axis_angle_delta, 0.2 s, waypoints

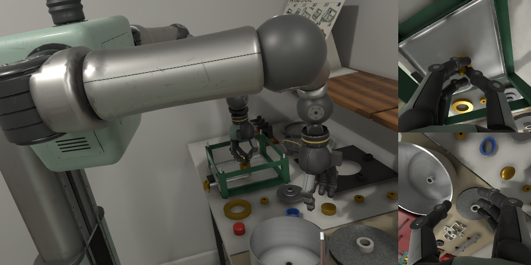R 525 8 956, -1 -1 -100, 62 79 -2, 49, tips 0 -35 145, 23 32 146, 0 33 146, -23 33 147. L 382 405 876, 1 0 -100, 96 -29 1, 11, tips 0 10 145, 23 2 143, 0 -19 147, -23 2 143. Base. Camera 338 -659 1448, -9 92 -38, 99 3 -17

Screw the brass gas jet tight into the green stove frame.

right position: 0.0 0.0 0.0; gripper: 4.9; thumb: 0.0 -0.1 0.0; index: 0.0 0.0 0.0; middle: 0.0 0.0 0.0; ring: 0.0 0.0 0.0
left position: -0.3 0.1 0.0; rotation: 0.00 0.00 -1.00 13.5; gripper: 0.0; thumb: 0.0 -1.5 -0.8; index: 0.0 -0.1 0.0; middle: 0.0 1.5 -0.5; ring: 0.0 0.0 0.0
base: 0.0 0.0 0.0
